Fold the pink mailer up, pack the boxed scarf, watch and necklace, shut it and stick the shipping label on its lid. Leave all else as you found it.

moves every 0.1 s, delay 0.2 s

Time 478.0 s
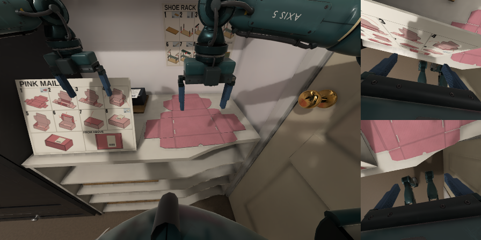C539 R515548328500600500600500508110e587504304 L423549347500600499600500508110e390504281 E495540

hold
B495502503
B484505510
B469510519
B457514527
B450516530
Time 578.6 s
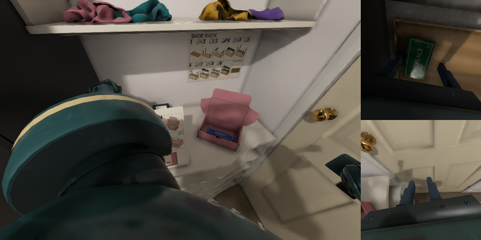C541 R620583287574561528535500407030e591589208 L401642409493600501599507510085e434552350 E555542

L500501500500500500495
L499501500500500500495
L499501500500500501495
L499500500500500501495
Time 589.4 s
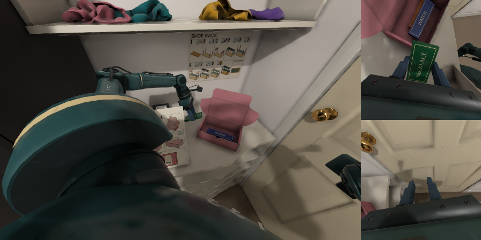C541 R620583287574561528535500406030e591589208 L522612383536591477472487405053e443544355 E555542

L559514486513505518500
L557518486511501517500
L550526486508500512500
L542534488505500507500
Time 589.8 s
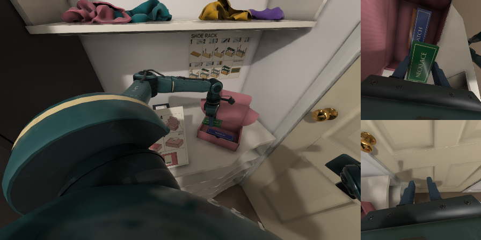C541 R620583287574561528535500406030e591589208 L549617377509599495455499411053e473549359 E555542

L524540494503500503500
L508539498501500501500
L499526500
hold
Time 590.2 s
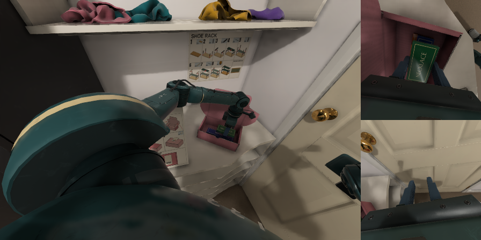C541 R620583287574561528535500406030e590589208 L566630372496600504454502411053e498556353 E555542

hold
hold
L499502500500500500513
hold
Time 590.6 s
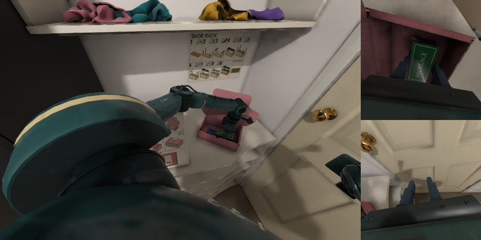C541 R620583287574561528535500406030e591589208 L567636372496600504454502411053e499559352 E555542

L499500500
hold
L500495501
L499473500499503500500e494484507
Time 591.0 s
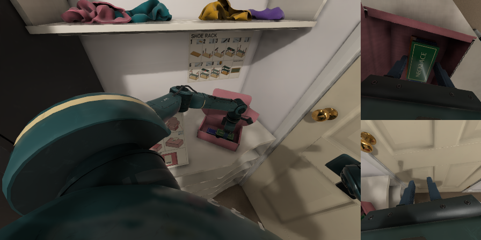C541 R620583287574561528535500406030e591589208 L566636372496600504454502411066e499559352 E555542

L500450495498506499500e488474511
L503446480497512497500e485477510
L508456464495518496500e489485506
L514469452494521496500e500489502
